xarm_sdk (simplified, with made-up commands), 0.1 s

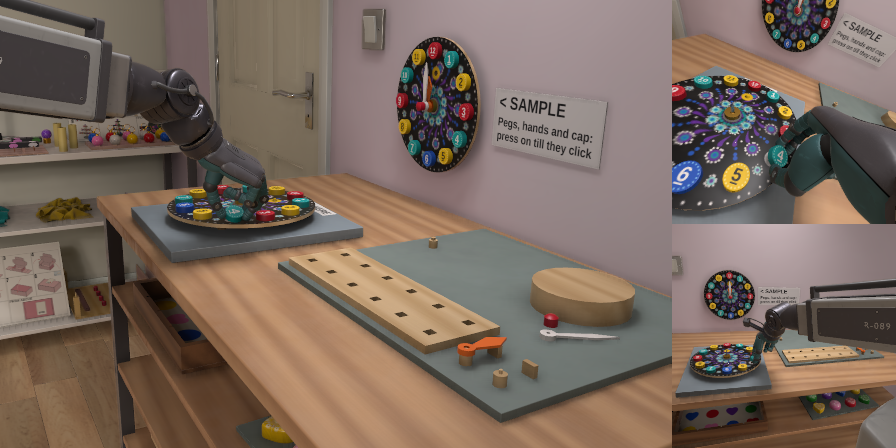R 621 236 62, 5 30 -95, 97 -25 -3, 24, tips 15 28 121, 23 67 123, 6 65 123, -8 29 69, -16 30 60. Base. Camera 137 -738 350, 55 79 -27, 82 -57 2
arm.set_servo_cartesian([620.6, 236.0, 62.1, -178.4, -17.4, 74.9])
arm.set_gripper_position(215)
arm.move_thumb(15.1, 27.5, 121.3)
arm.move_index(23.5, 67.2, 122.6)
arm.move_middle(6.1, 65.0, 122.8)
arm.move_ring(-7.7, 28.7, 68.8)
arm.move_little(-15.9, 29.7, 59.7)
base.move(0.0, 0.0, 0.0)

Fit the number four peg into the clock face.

arm.set_servo_cartesian([620.8, 236.7, 66.0, -178.5, -16.8, 75.4])
arm.set_gripper_position(79)
arm.move_thumb(15.9, 39.7, 117.9)
arm.move_index(23.0, 61.7, 121.7)
arm.move_middle(5.9, 58.5, 120.9)
arm.move_ring(-7.7, 27.7, 64.8)
arm.move_little(-15.9, 30.7, 58.6)
base.move(0.2, 0.0, 0.0)
